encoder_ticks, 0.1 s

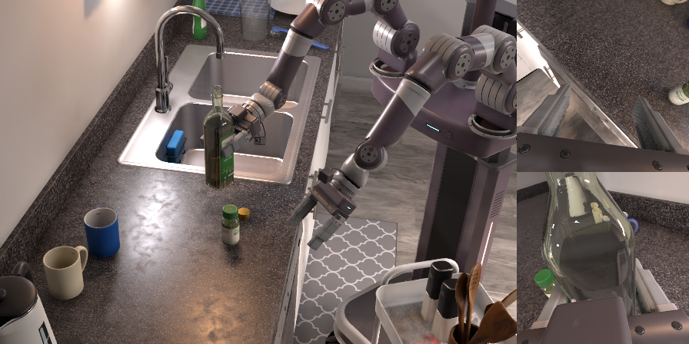R joints 5 33 45 75 -22 -48 11, 675 -181 176, 94 20 -28, 21 -98 -1, 67. L joints 3 34 34 70 113 8 59, 677 192 151, 71 -9 -70, -14 -99 -1, 80. Torso joints 821. Camera 1500 1155 1189, -48 -67 -57, -82 57 2
2107,2421,2555,2906,1792,1502,2172,67,2083,2436,2439,2839,3329,2140,2723,80,821

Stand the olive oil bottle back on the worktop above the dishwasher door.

2039,2403,2571,2924,1822,1485,2148,56,2083,2435,2442,2838,3330,2141,2721,80,821
